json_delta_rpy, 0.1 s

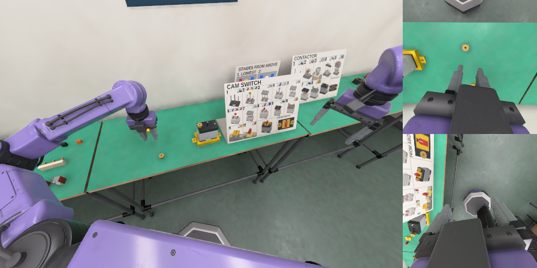R 480 -360 258, 0 0 -100, -64 -76 0, 94. L 442 286 138, 0 0 -100, -26 96 0, 33. Base. Camera 126 13 588, 63 10 -77, 16 -99 0

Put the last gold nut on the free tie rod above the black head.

{"left": {"position": {"x": -3.3, "y": -5.5, "z": -19.7}, "rotation": {"roll": 0.1, "pitch": 0.0, "yaw": 10.2}, "grip": 0.40}}
